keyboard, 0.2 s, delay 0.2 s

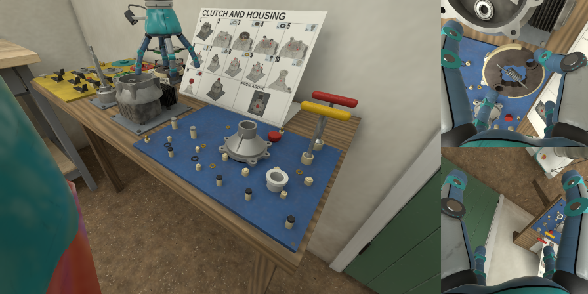R 394 -211 -61, 0 100 0, -68 0 73, 126, tips 0 -73 123, 72 0 123, 0 72 123, -72 0 123. L -133 142 522, -1 100 1, -40 -1 91, 64, tips 0 38 123, 76 0 121, 0 -39 123, -76 0 121. Base. Head 47 37. Camera 1090, 0 61 79, 100 0 0

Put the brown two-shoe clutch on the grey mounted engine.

L> a33 w2 q10 x15
